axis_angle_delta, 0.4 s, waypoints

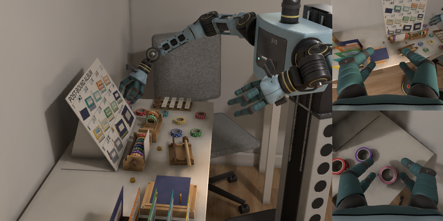R 542 -474 34, 62 23 -74, 35 -94 0, 56, tips 19 -36 131, 19 36 131, -19 36 131, -19 -36 131. L 401 329 318, 65 -54 -53, -64 -77 0, 56, tips 19 36 131, 19 -36 131, -19 -36 131, -19 36 131. Base. Camera 942 1350 814, -28 -87 -42, -95 31 0

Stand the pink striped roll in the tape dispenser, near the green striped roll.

right position: 0.2 0.0 -0.7; rotation: -0.47 -0.37 -0.80 0.2; gripper: 5.7; thumb: 0.0 -0.1 0.0; index: 0.0 0.0 0.0; middle: 0.0 0.0 0.0; ring: 0.0 0.0 0.0
left position: 0.0 0.0 0.0; rotation: -0.98 -0.09 -0.17 0.1; gripper: 5.7; thumb: 0.0 0.0 0.0; index: 0.0 0.0 -0.1; middle: 0.0 0.0 0.0; ring: 0.0 0.0 0.0
